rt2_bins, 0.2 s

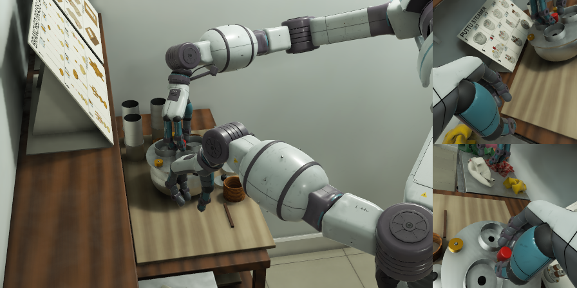R 743 -37 169, -12 4 -99, 29 96 0, 30, tips 21 33 153, 34 83 155, 9 84 154. L 660 304 205, 0 0 -100, -87 49 0, 33, tips 22 -31 153, 34 -84 155, 9 -84 154. Base. Camera 452 1608 1174, 10 -85 -52, -99 -12 1

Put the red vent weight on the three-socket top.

0 128 128 132 128 128 128 187 128 130 128 128 128 128 128 128 128 128 128 128 128 128 128 185 128 128 128 128 128 128 128 128 128 128 128 128
